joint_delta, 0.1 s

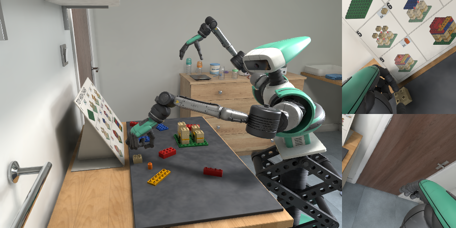R joints 143 54 -76 87 -92 103 -148, 541 -277 312, 0 -1 -100, 100 0 0, 96, tips 15 -12 123, 21 106 124, 4 106 125, -13 107 122, -28 104 102. L joints 130 65 -106 83 75 -68 43, 659 427 53, -1 0 -100, -93 -37 0, 12, tips 17 -28 106, 17 -66 108, 6 -44 74, -10 -40 66, -22 -40 59. Torso joints 120. Base. Camera 391 1316 513, 16 -93 -32, -99 -17 -1

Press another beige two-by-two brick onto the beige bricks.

Rt500500500 L483493502466501524479499t500500500i500500500m500500500r500500500l501500501 B500500500
